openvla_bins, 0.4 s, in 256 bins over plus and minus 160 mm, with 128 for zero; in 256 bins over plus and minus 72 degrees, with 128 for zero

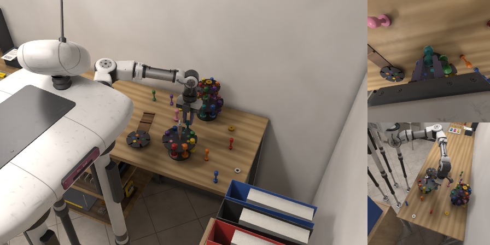R 20 -6 1687, -6 81 58, 92 27 -29, 21. Base. Camera 1256, 0 -73 -68

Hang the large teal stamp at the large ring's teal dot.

120 144 116 127 127 127 24 128 128 128
